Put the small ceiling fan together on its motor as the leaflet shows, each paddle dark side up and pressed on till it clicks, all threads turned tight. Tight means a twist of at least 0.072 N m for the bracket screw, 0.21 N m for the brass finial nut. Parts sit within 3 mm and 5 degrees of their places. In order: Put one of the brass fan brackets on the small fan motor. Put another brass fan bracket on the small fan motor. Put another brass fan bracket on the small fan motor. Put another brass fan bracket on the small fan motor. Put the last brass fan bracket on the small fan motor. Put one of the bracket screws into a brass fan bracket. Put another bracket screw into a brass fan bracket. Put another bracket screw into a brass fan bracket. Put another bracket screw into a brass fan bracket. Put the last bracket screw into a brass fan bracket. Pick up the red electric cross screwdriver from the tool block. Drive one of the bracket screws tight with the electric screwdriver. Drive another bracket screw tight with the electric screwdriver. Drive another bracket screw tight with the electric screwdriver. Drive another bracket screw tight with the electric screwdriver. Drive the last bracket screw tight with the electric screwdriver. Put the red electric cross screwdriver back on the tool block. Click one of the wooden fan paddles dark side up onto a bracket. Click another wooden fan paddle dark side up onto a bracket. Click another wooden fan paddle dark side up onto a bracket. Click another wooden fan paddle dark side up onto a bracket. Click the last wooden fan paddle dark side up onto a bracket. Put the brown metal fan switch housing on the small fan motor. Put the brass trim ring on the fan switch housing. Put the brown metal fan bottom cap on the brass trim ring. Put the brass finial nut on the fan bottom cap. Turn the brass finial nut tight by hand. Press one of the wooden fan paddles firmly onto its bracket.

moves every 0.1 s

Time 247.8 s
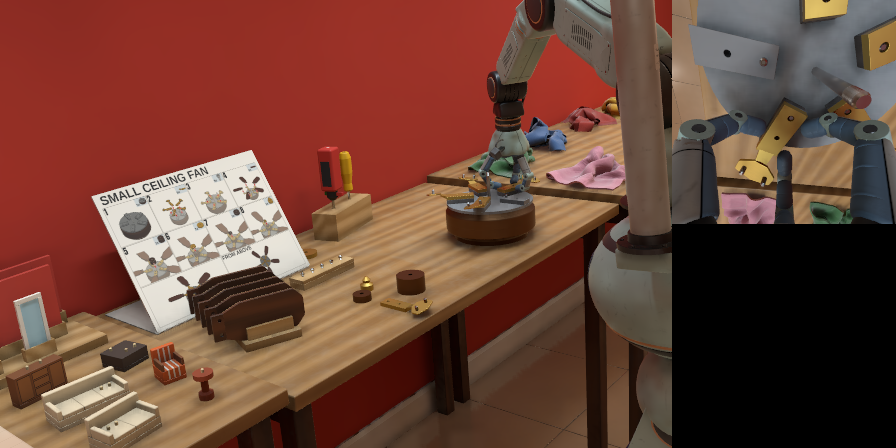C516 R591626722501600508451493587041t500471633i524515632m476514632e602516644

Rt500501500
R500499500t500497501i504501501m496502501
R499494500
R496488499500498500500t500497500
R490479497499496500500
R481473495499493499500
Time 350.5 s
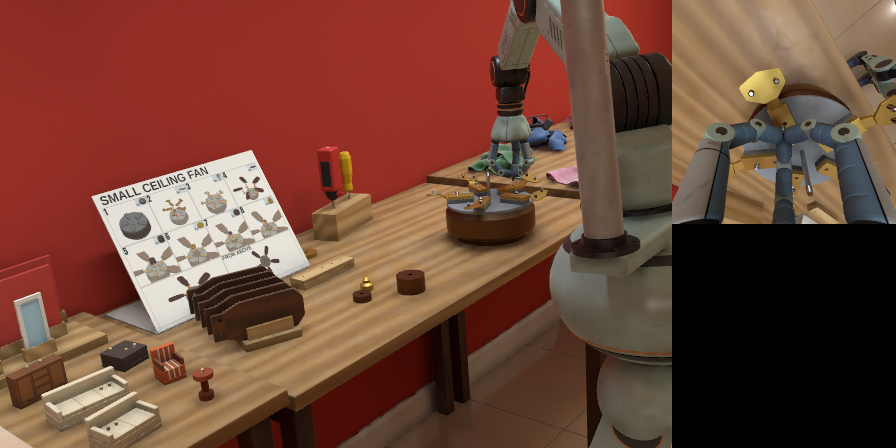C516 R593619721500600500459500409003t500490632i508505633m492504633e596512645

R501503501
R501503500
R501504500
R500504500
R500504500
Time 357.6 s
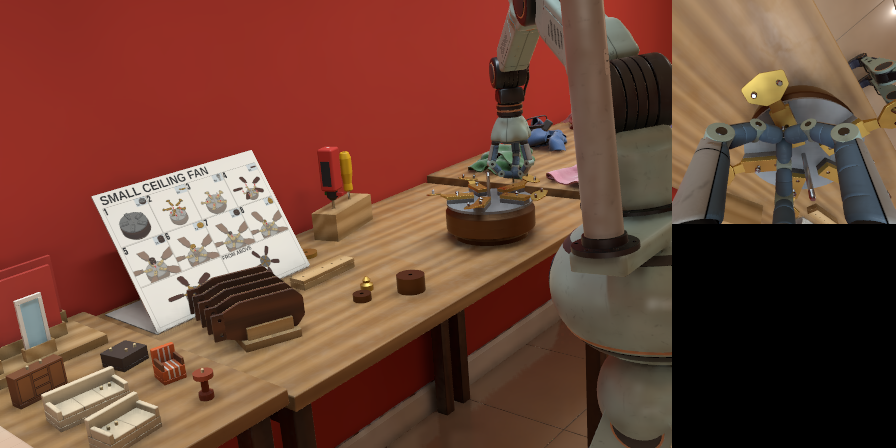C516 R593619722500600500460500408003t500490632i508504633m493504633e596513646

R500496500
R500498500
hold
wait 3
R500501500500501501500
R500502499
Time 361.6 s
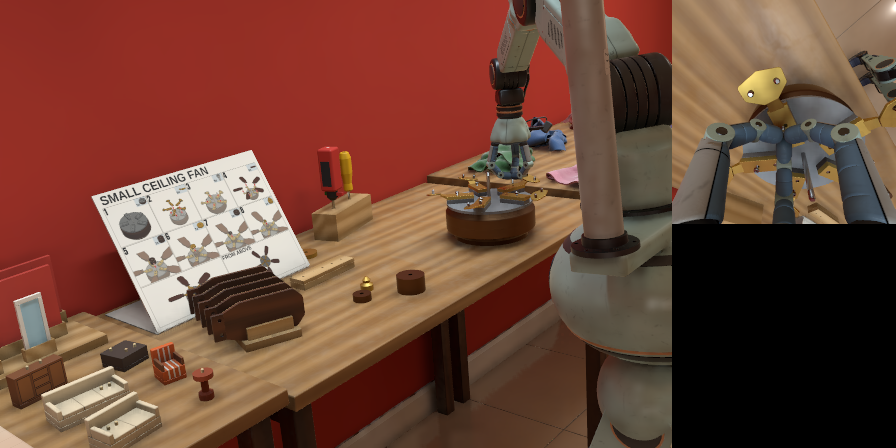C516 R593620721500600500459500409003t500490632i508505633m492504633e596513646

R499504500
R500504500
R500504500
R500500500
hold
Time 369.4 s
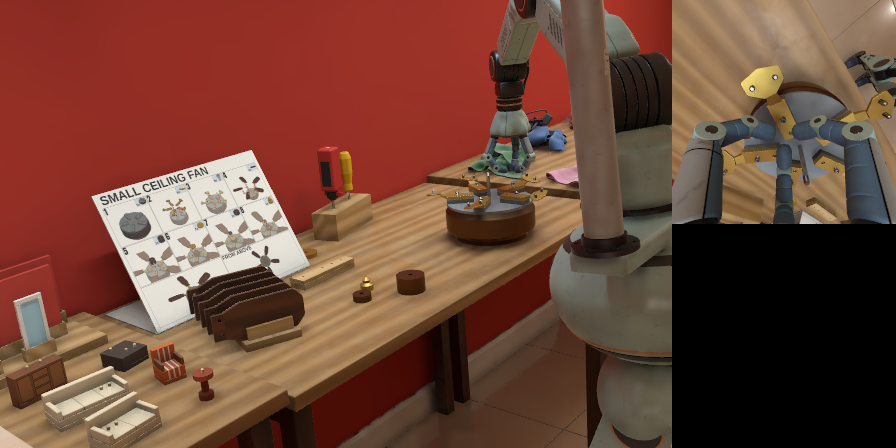C516 R593616720500600500459500409021t500481632i516510633m484509633e596510644

Rt500492506i507504506m493504506
Rt500474515i524513515m477513515
Rt500455516i539522516m461523516
Rt500451508i546526507m454526507
Rt500462499i534520499m466520499
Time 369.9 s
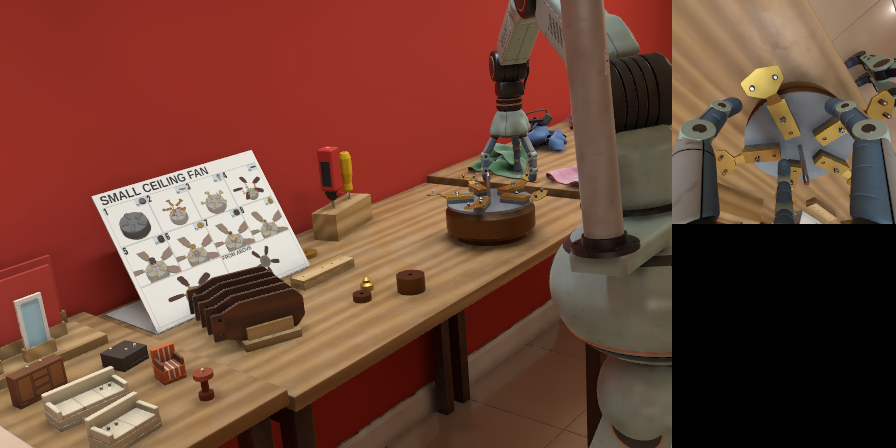C516 R593616720500600500459500409121t500432649i559534649m441534650e596510644

Ri519511497
hold
hold
Rt500499500
hold
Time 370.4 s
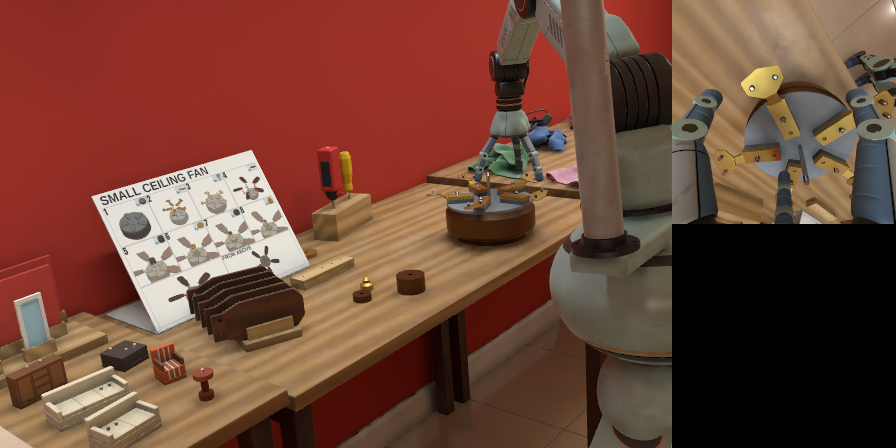C516 R593616720500600500459500409142t500418646i571541647m430541647e596510644

R499499500t500506501i495497500m505497500
R494492501500504500500t500513500i489494500m510494500
R486483503500509500500m510494500
R475475505500515500500t500509499i491495499m509494499
R465471506499521500500t500506500i491495500m509494500
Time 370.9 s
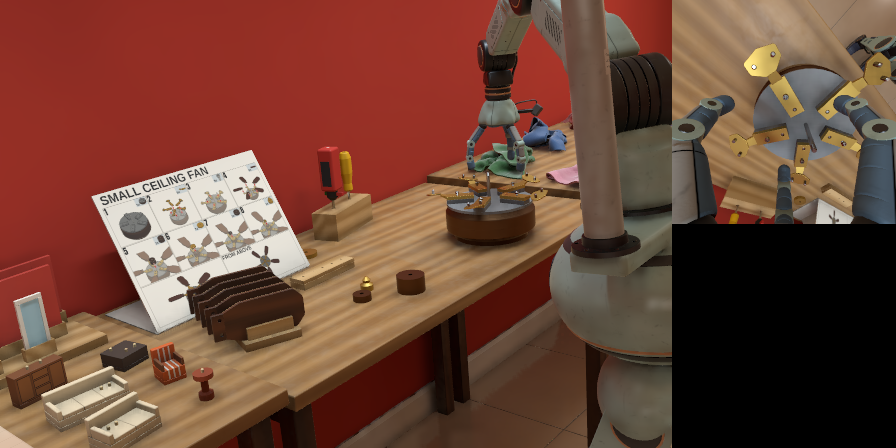C516 R584607722499600500444500417118t500432647i558534647m442533647e593508643

R455473505499527500500t500505500i491494500m510494500
R449479504499531500500t500505500i490494500m510494500
R448490502500531500500t500506500i491494500m510495500
R453501501500528500500t500508500i490495500m509495500
R464507500499522500500t500508500i496498500m504498500
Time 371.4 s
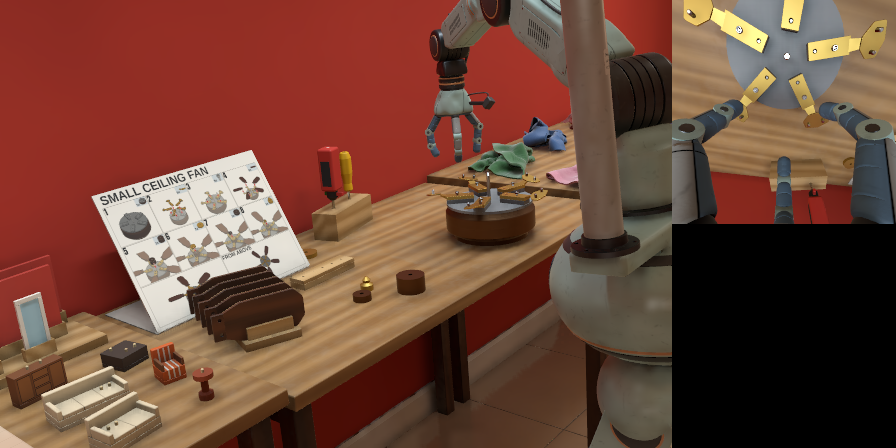C516 R558601723500600500409500458090t500442647i544526647m457525647e580512642

R475509499499516500500t500509500i496498500m504498500
R487506499500508500500t500508500i497498500
Rt500498500i496498500m504498500
Rt500503500i490494499m509495499
Rt500502500i498499500m502499500
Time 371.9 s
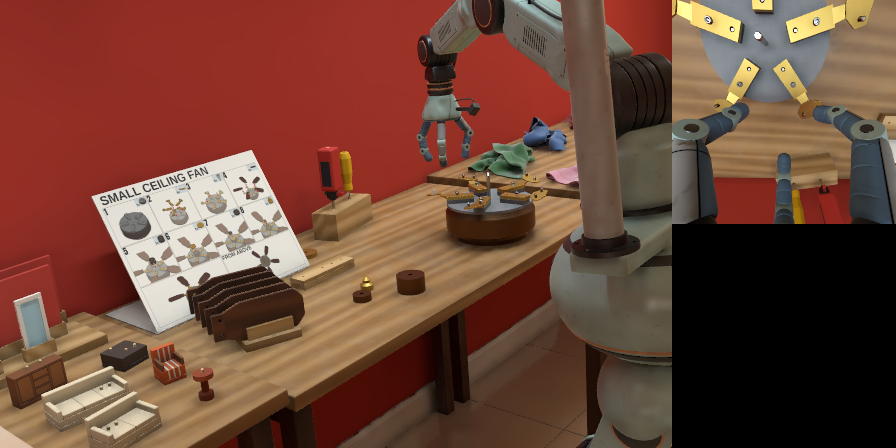C516 R554603723500600499405500468075t500449647i537521647m463522646e577515643

Rt500508499i495497499m505497499 B501500500
Rt500501500i503502500m497501500 B508500500
Rt500501500i504502500m496502500 B520500500
B535499500
B547499500
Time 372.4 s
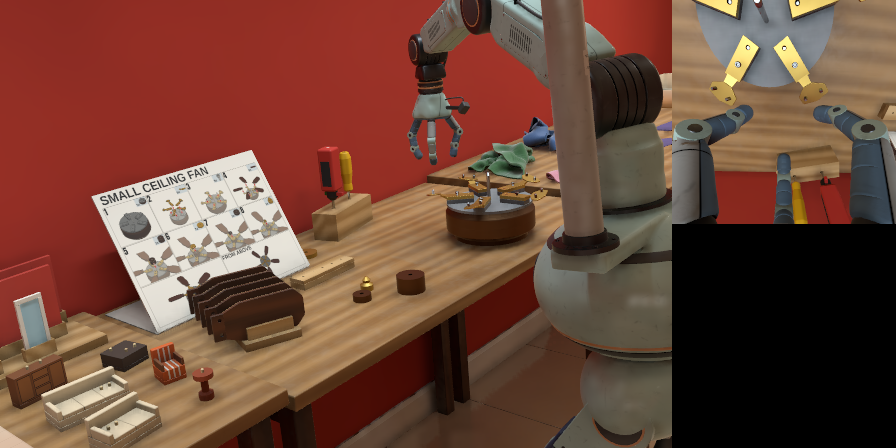C516 R546602730499600500405499468077t500453647i540523647m460523646e571515648

B555499500
B559499500
B558499500
B555499500
B547500500
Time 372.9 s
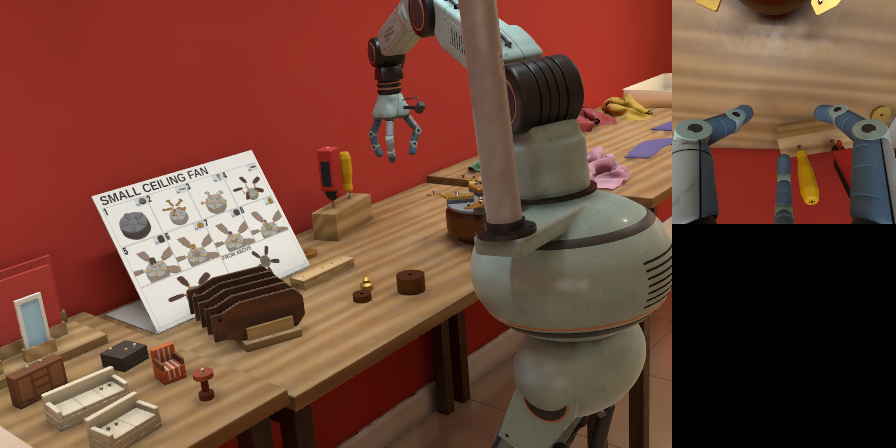C516 R524603752500600499405500468078t500453647i540523647m460523646e549515670

B534500500
B520500499
hold
hold
hold
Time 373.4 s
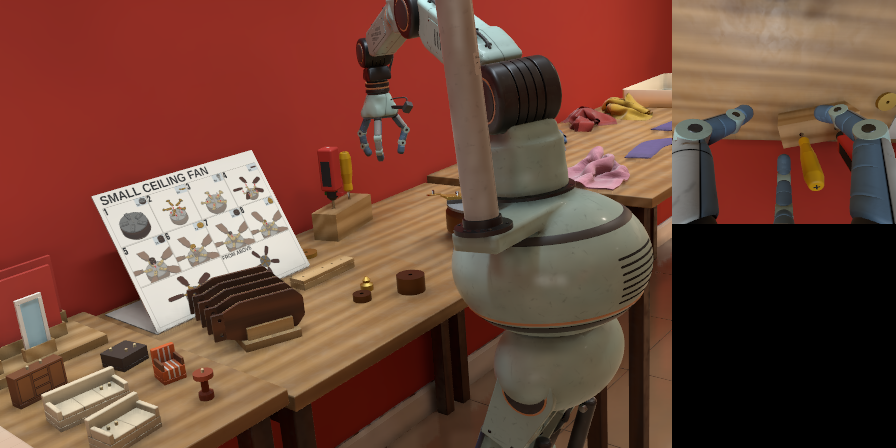C516 R519603756500600499405500468078t500453647i541523647m460523646e542516677

hold
hold
hold
hold
R494491499500504500500
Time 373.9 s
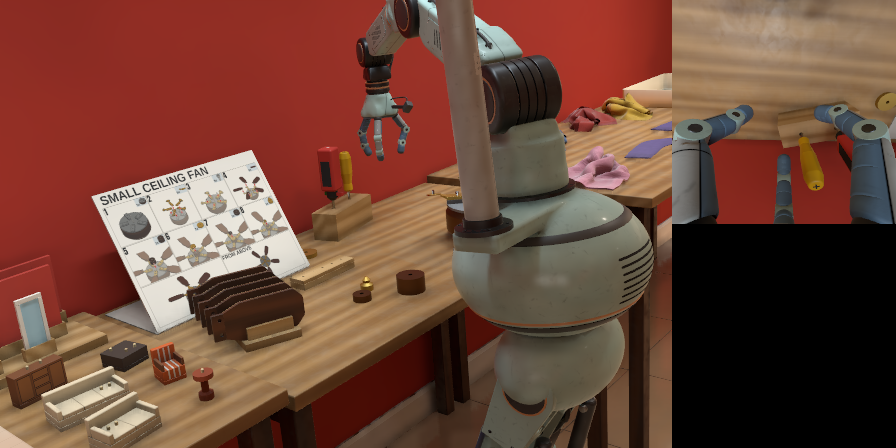C516 R519602757500600499405500469078t500453647i541523647m460523646e542515677

R485482498500509500500
R474474496500515500500
R465470493500521499500
R457470489500527499500
R450476486500531500500
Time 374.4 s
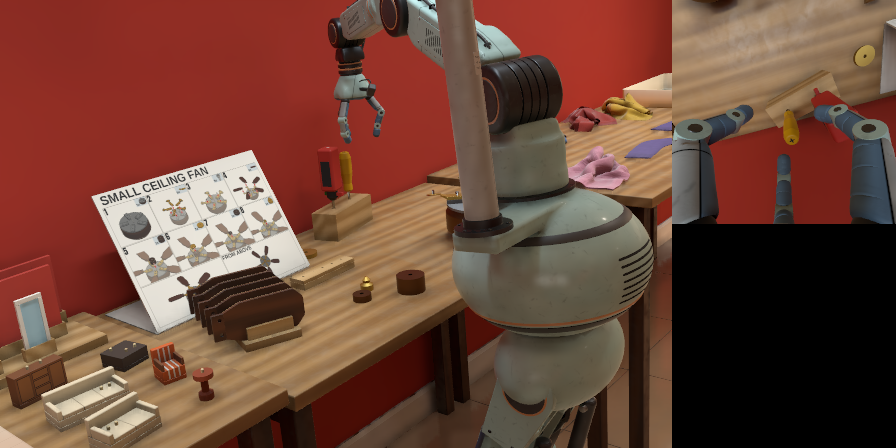C516 R500588753500600500400500507078t500453647i541523647m460523646e535514673

R450488485500532500500
R454499485500530500500
R465505487500523500500
R477507490500516500500
R489505495500508501500
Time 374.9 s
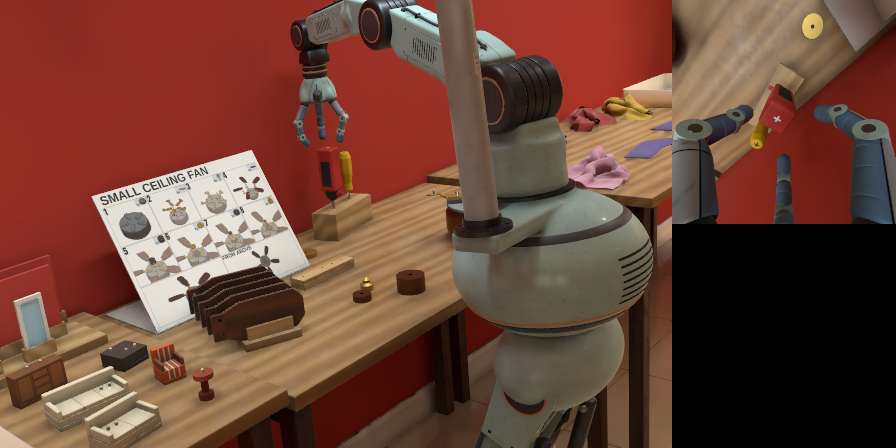C516 R481588745501600500413500548078t500453647i541523647m460523646e524519670

hold
hold
R500500500
hold
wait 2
R500506501
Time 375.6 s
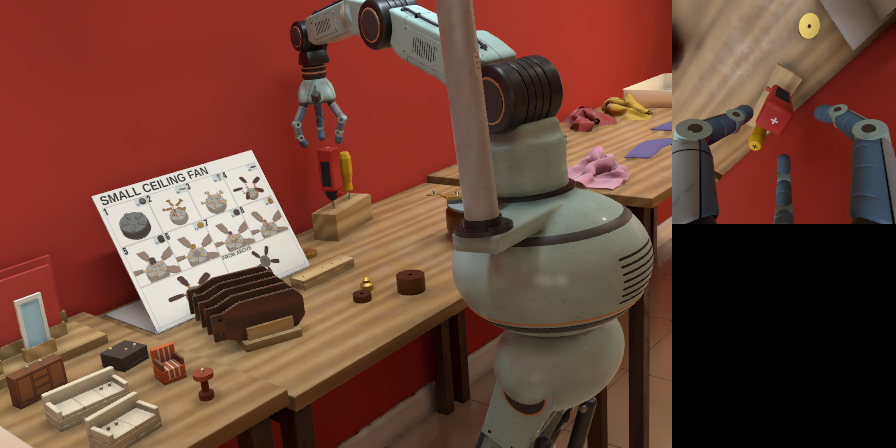C516 R481588745500600500413500549078t500453647i541523647m460523646e524519670

R500512502
R500522502
R500529502
R500536501500501499500
R500539501
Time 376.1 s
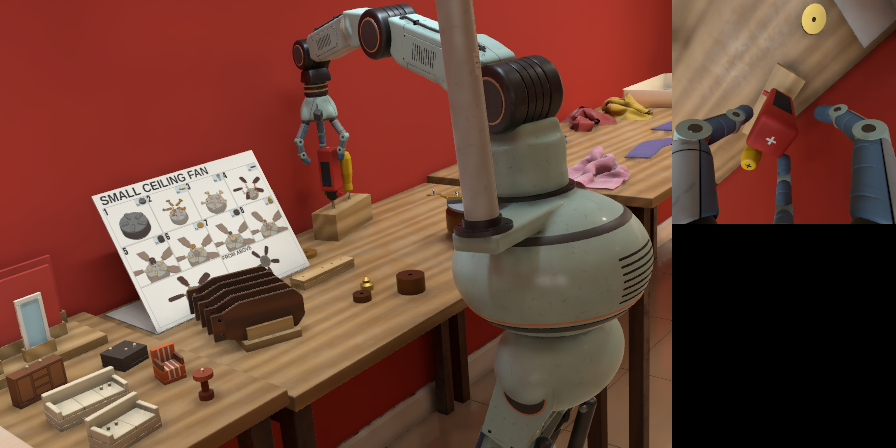C516 R481601746500600500413500549078t500453647i541523647m460523646e523525672

R500535501500500500500
R500529500
R500520500
R499511500
R500505500
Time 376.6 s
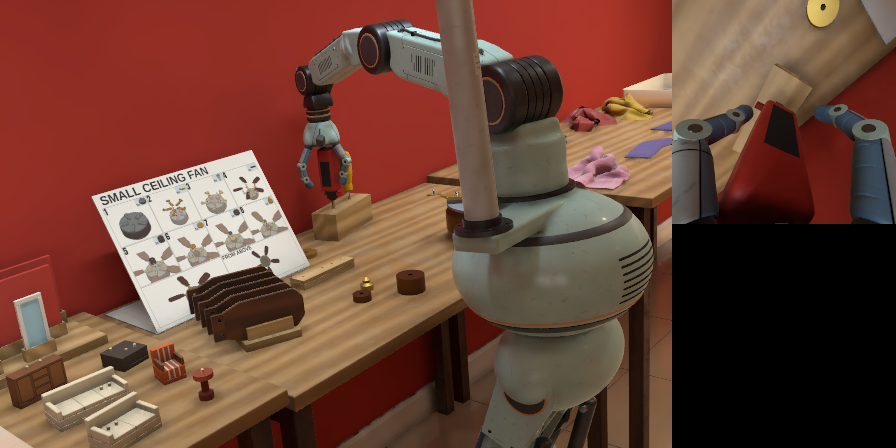C516 R481615746501600500413501549078t500453647i541523647m460523646e522532673

hold
hold
hold
Rt500505500i496498500m504498500
hold
Rt500505500i496498500m504498500
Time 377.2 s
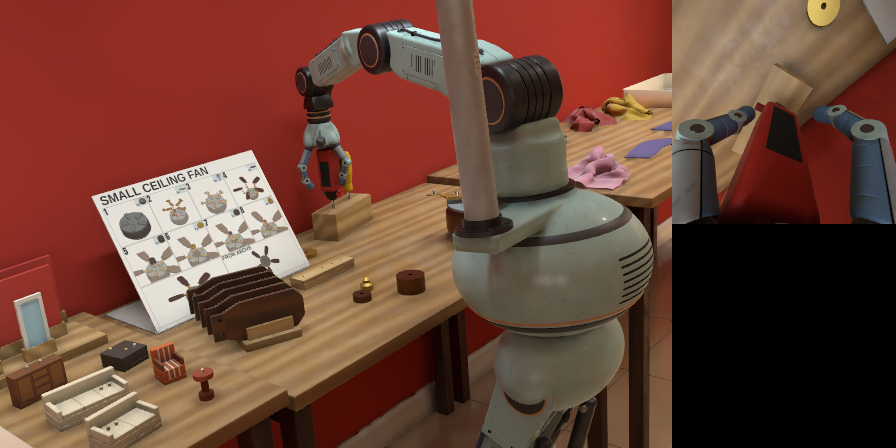C516 R481615746500600500413500549072t500456647i538522647m462522646e522531673

Rt500505500i496498500m504498500
Rt500505500i496498500m504498500
Rt500505500i496497500m504497500
Rt500499500i496497500m504497500
Rt500499500i496497500m504497500
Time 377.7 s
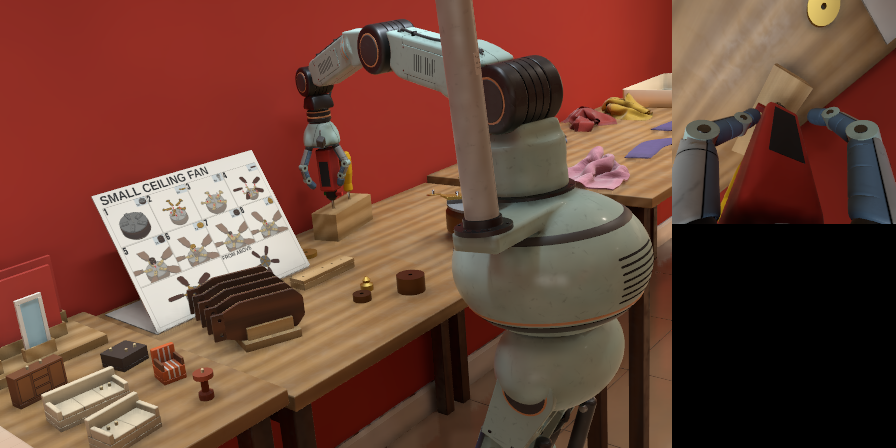C516 R481615746500600500413500549060t500461647i533519647m467519647e522531673

Ri495498500m504498500
Ri495498500m504498500
Ri496498500m504498500
Ri496497500m504498500
Ri496497500m504498500
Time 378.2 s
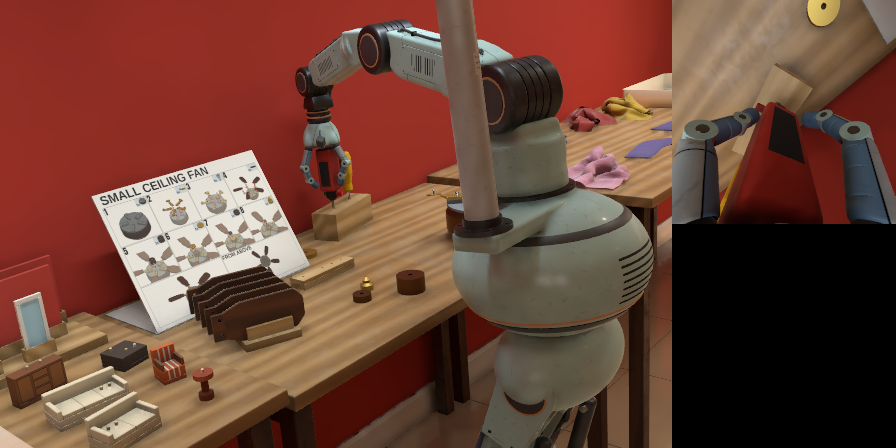C516 R481615746500600500413500549052t500460647i527516647m473516646e522531673

Ri496497500m504498500
Ri496498500m504498500
Ri495498500m504498500
Rt500507499i491495497m508495497
Rt500524492i473485484m526485485
Rt500538483i460477467m540477468
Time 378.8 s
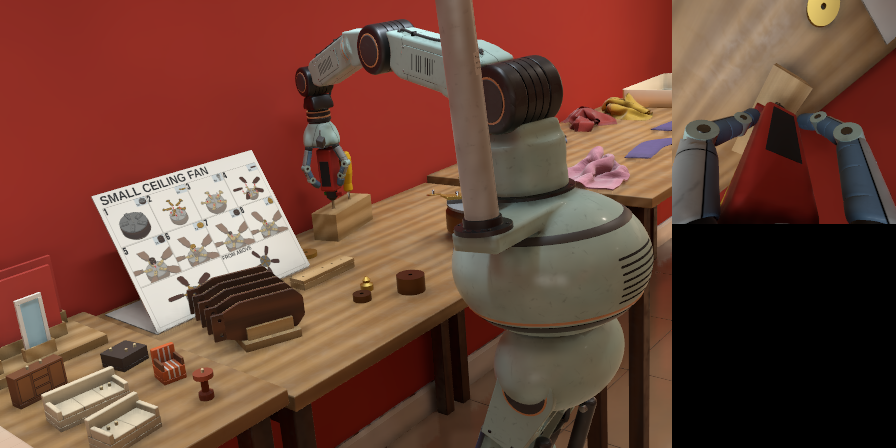C516 R481615746500600500413500549043t500462646i522513646m477513646e522531673

Rt500541479i457475461m543475462
hold
R500499501i465472466m531475471
Ri471470468m520472478
Rm519472478
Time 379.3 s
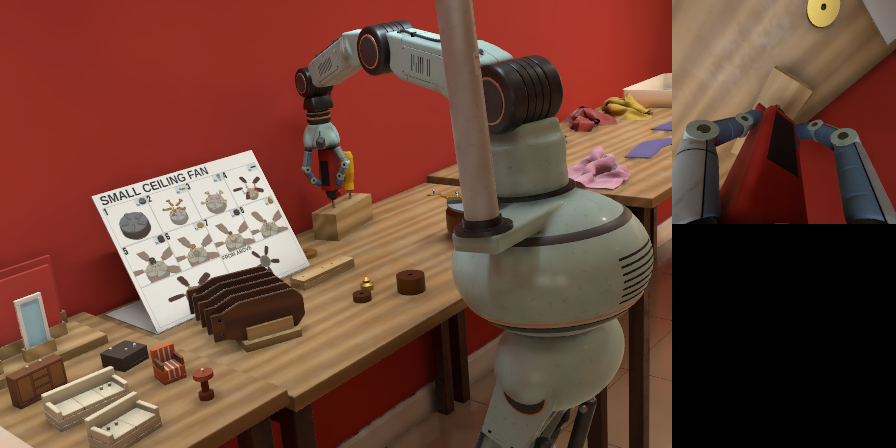C516 R481616746500600500413501549032t500464646i511515643m494515640e522532673

hold
R500498501i472469469m518471479
R500493501
R500486501i473468469m517471480
R501477501
R501471500t500540479m515470480
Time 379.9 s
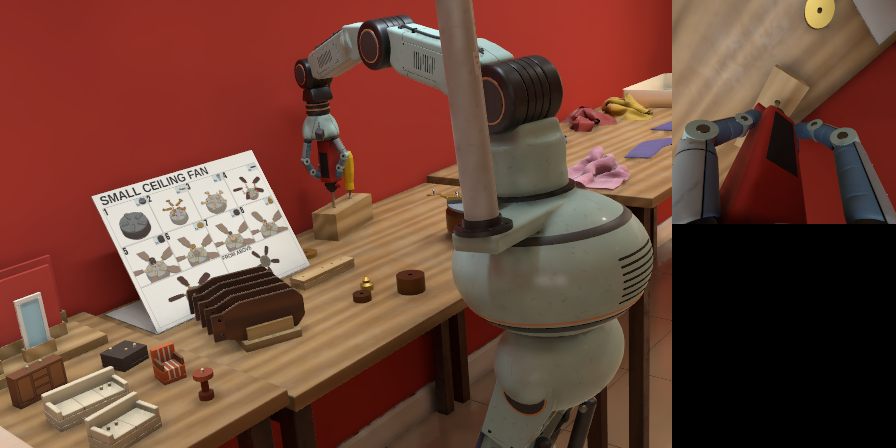C516 R481609747500600500413500549031t500463646i511514644m494514641e523529673

R500468500
R500466500i474468470m514470482
R504464500
R510467499500501500500i476468470m513470482
R520470500500504500500
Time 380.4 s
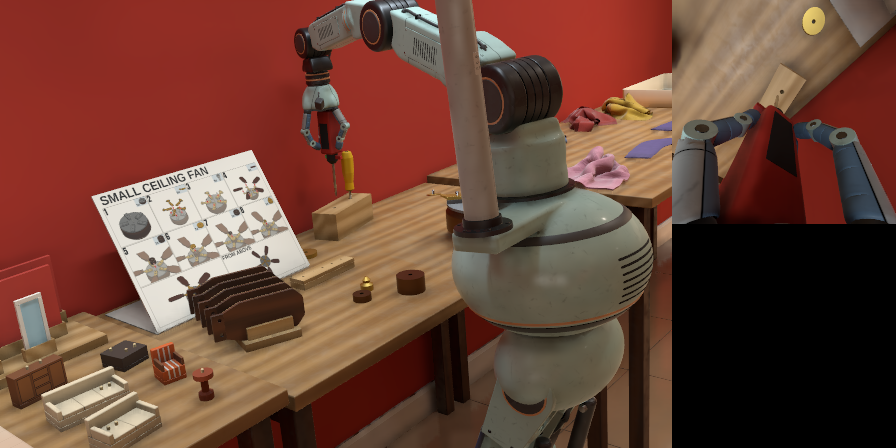C516 R484591747500600500414500551031t500462645i511514644m493513641e525520671

R532473501499506500500i477468471m512470483
R544478502499507500500i477467471m511470484
R553482502500509499500
R558484501500511499500i478467471m509469484
R559486499500511500500
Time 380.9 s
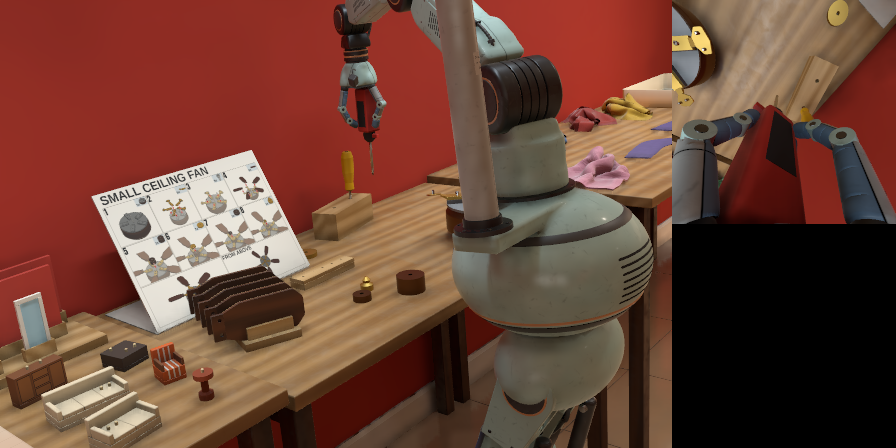C516 R510581748500600500423500564031t500462645i511513644m492512641e538502668

R559489497500511500500
R559490494499511499500
R558492491499511499500
R557494490500511499500
R558495487500512499500
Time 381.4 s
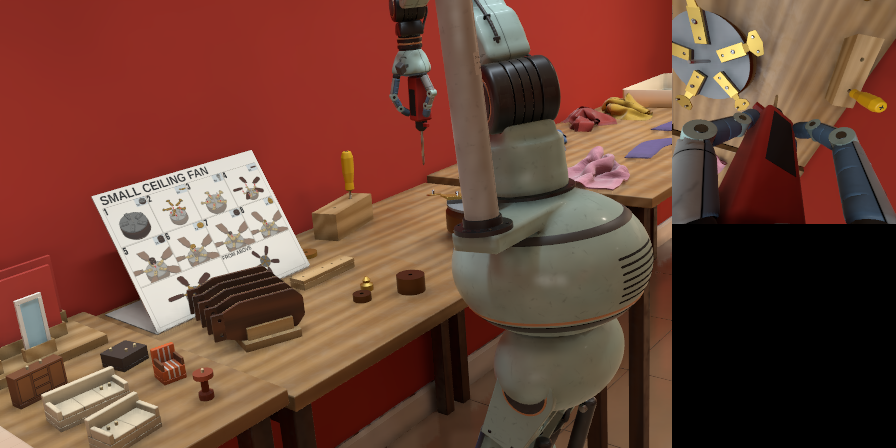C516 R543577744499600500439499579031t500461645i511513644m492512642e553488662

R557497484500512499500t500542478i478467472m509470485
R556500482500512500500
R555502479499513500500
R554504477499513499500
R553507475500513499500
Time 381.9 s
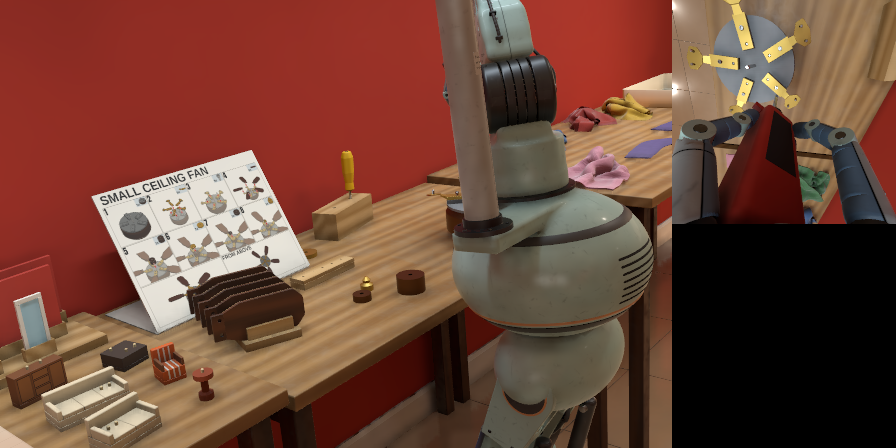C516 R574578733499600500459499591030t500461645i511512644m492512642e566479655

R548509476500512499500
R542510477500511499500
R532510482500509499500
R523508488499507499500
R511504494
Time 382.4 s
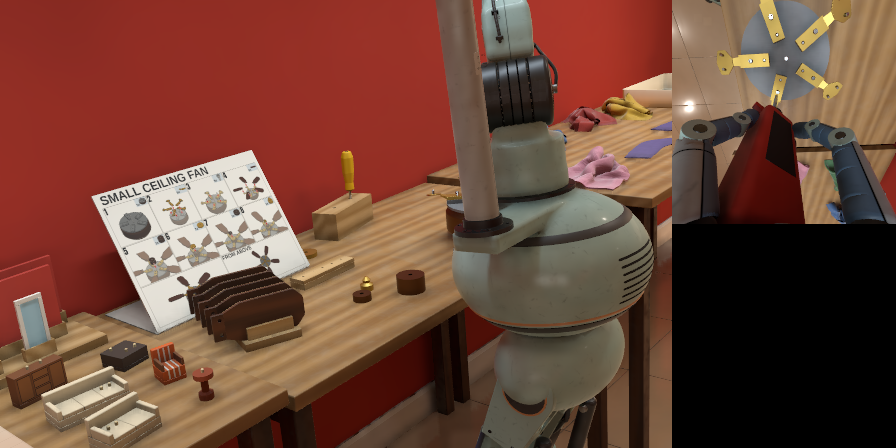C516 R591584724499600501475499597030t500461645i510512644m492512642e574476651

hold
R500499500
hold
Rt500543478m508470486
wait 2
R498500499501497499500
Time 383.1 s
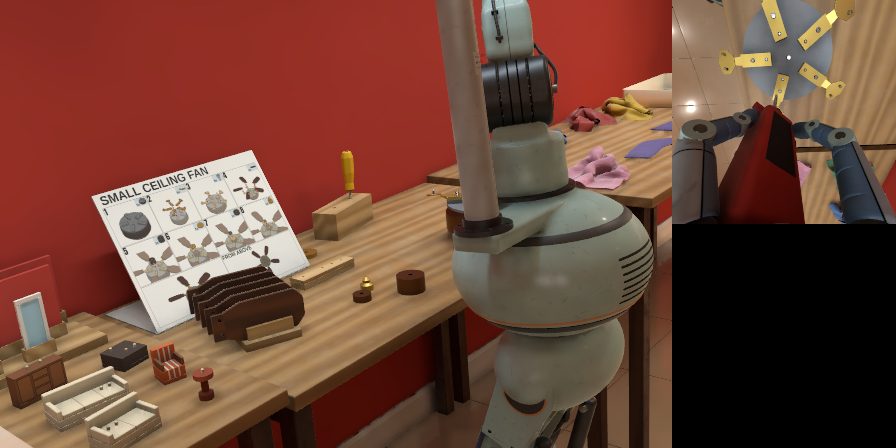C516 R592584723500600500476500597030t500461645i510512644m491511642e575476651

R497501499501494499500
R497502499501493499500
R498502499501492499500
R497502499501492499500
R497502499500492500500
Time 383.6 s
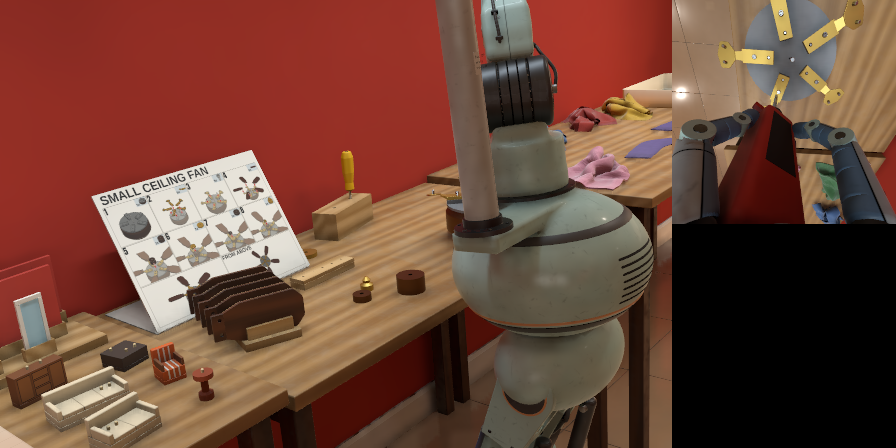C516 R591586723501600502463498593030t500461645i510512644m491511642e574475650

R497502499500492500500
R498502499501493499500
R498502499
R499503499
R500504500
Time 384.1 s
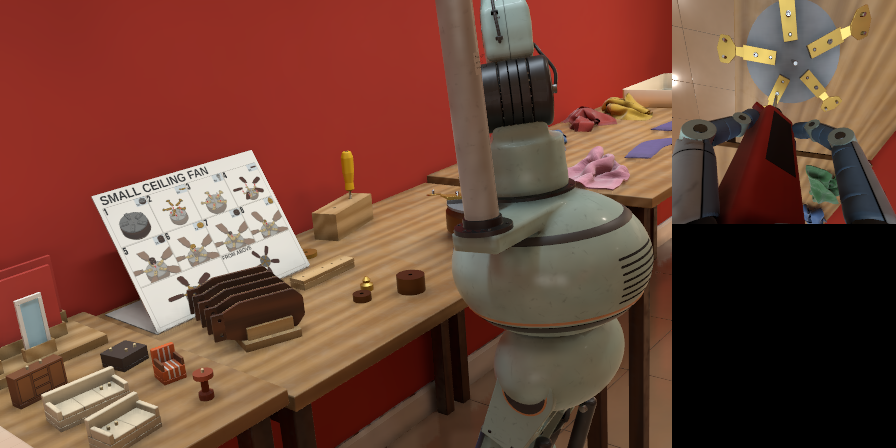C516 R590587723502600503454498589030t500461645i510512644m491511642e573475650

R500503501
R500501500
hold
hold
R500500500
R500502500
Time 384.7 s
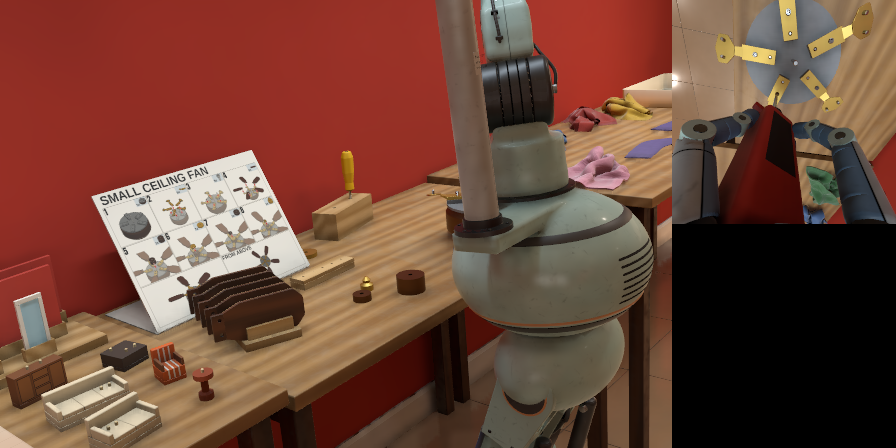C516 R590589723502600504454498589030t500461645i510512644m491511642e573476651

R500503500
R500504500
R500504500
hold
R500505500
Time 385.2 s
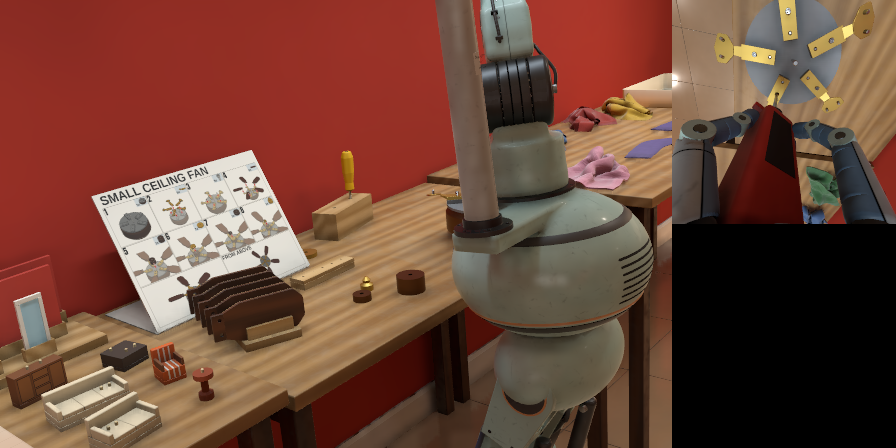C516 R590589723502600504454498589030t500461645i510512644m491511642e573476651

hold
hold
hold
hold
R501504500500501500500
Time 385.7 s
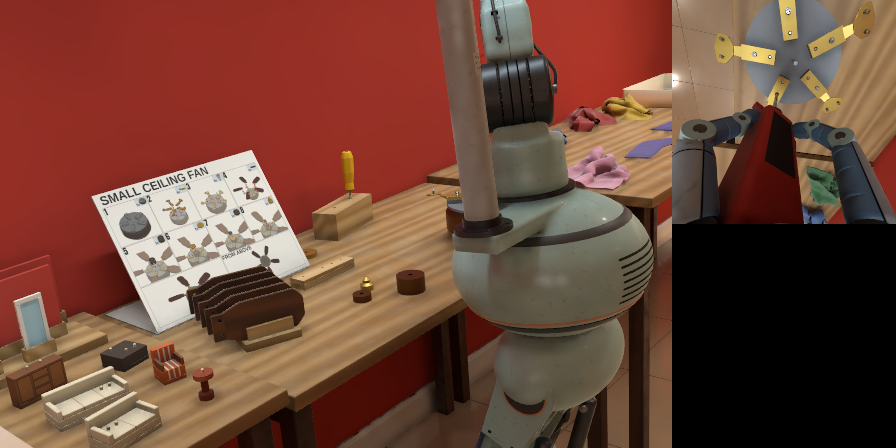C516 R590589723502600503454498589030t500461645i510512644m491511642e573476651

hold
hold
R500505500
hold
hold
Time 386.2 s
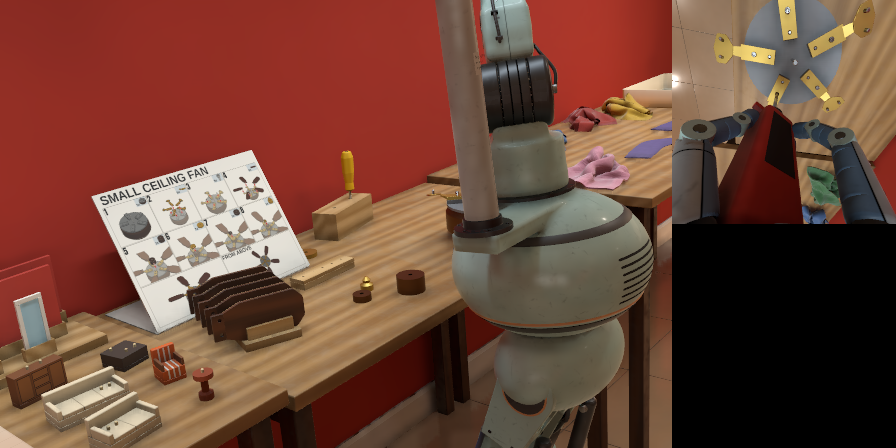C516 R590590723502600504455498589030t500461645i510512644m491511642e573476652

hold
hold
hold
R500505500500501500500
hold
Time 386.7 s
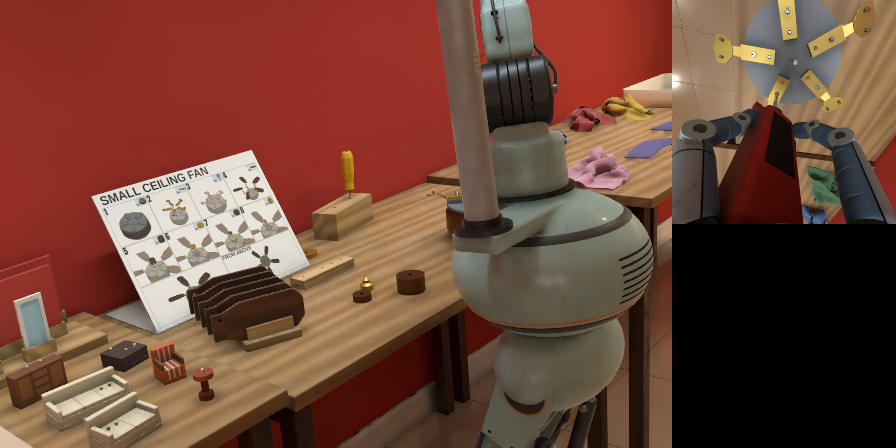C516 R590590723502600504455498590030t500461645i510512644m491511642e573476652

hold
hold
hold
hold
R501505500t500543477i479468473
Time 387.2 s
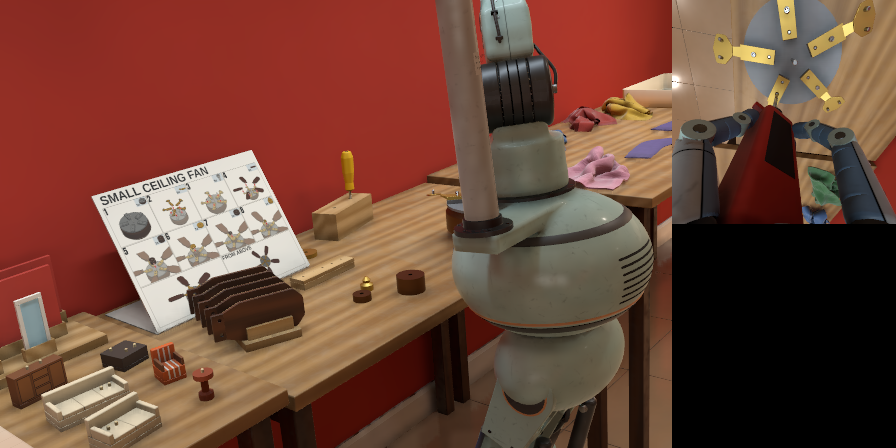C516 R590590723502600504456498590030t500461645i510512644m491511642e573476652

hold
hold
R500505499500501500500
hold
hold
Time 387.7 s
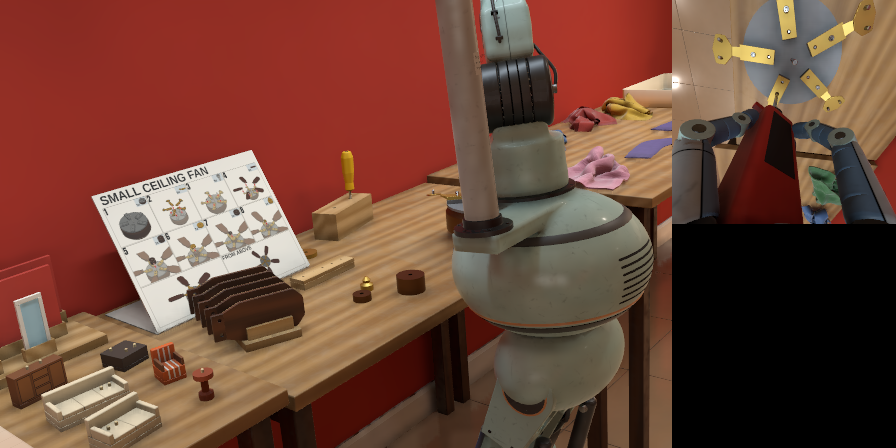C516 R590590723502600504456498590030t500461645i510512644m491511642e573476652

hold
R500505500
hold
hold
hold
